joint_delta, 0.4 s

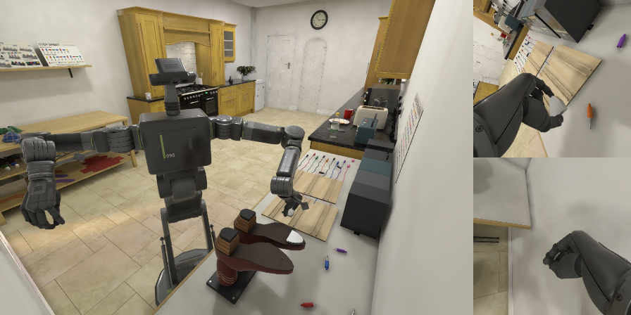R joints 96 109 -82 136 -98 69 -152, 295 -407 309, -2 0 -100, 100 1 -2, 0, tips 12 49 121, 24 46 123, 1 53 127, -12 51 122, -27 53 110. L joints 78 62 -96 104 71 -114 147, 342 413 143, -20 -5 -98, 32 -95 -2, 25, tips 15 -20 125, 16 -75 125, 6 -44 65, -10 -41 58, -21 -41 53. Torso joints 391. Base. Camera 971 -72 778, -84 31 -44, 35 94 0

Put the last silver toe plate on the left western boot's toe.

R499501499500499498500501t501496502i499501500m499501500r500501500l500500500 L757365309476580515391485t501491499i501509499m500499497r499499498l500499498 T501 B500500500
